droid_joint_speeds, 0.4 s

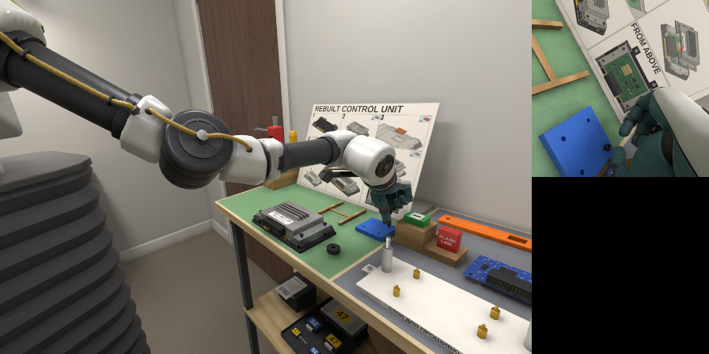R joints 32 38 46 44 -42 -38, 536 -614 34, 11 -24 -97, 99 5 10, 4, tips 17 33 106, 18 61 108, 6 43 74, -10 40 66, -21 39 60. Torso joints 442. Base. Camera -78 -693 356, 78 54 -32, 55 -83 -9

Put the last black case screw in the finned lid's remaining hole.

[0.11, -0.04, -0.25, 0.10, 0.10, -0.20, 0.96, 0.000, 0.000, 0.000, 0.000, 0.000, 0.000, 0.000, 0.000, 0.000, 0.000, 0.000, 0.000, 0.000, 0.000, 0.000, 0.000, 0.000, 0.000, 0.000]
